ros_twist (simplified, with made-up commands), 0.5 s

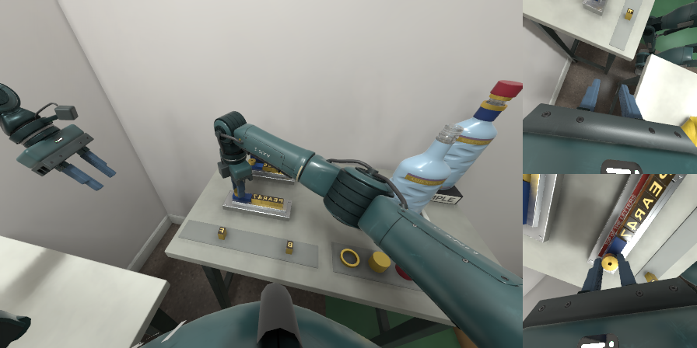R 516 100 824, 0 -1 -100, -83 -55 0, 27. L 425 406 935, 1 -50 -86, -100 0 -1, 36. Base. Camera 114 5 1239, 76 5 -65, 6 -100 0

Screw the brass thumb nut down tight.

right_twist: {linear: {x: 0.000, y: 0.001, z: 0.000}, angular: {x: -0.01, y: -0.02, z: -1.29}}
right_gripper: {position: 0.042}
left_twist: {linear: {x: 0.000, y: 0.000, z: 0.000}, angular: {x: 0.00, y: 0.00, z: 0.00}}
left_gripper: {position: 0.036}
cmd_vel: {linear: {x: 0.000, y: 0.000}, angular: {z: 0.000}}
